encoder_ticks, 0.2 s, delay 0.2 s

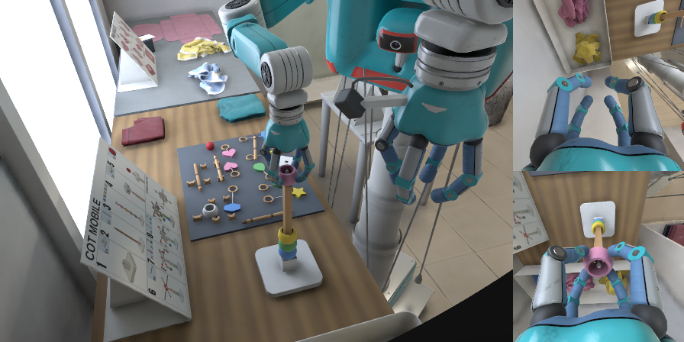R joints 79 16 -66 67 -102 92 146, 502 -16 309, 0 0 -100, -15 99 0, 38, tips 0 -27 123, 26 0 122, 0 25 122, -25 0 123. L joints 96 39 -70 44 -86 103 -65, 604 256 495, 0 0 -100, 0 -100 0, 30, tips 0 22 123, 22 0 123, 0 -22 123, -22 0 123. Torso joints 637. Base. Camera 946 348 771, -55 -56 -62, -68 73 -6
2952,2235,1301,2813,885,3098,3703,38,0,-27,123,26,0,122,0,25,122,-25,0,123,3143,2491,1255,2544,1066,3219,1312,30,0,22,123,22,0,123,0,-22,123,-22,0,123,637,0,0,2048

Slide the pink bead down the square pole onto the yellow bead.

2923,2223,1281,2796,864,3064,3694,23,0,-24,122,22,1,121,1,22,121,-22,1,122,3143,2491,1255,2543,1066,3219,1312,30,0,22,123,22,0,123,0,-22,123,-22,0,123,637,0,0,2048
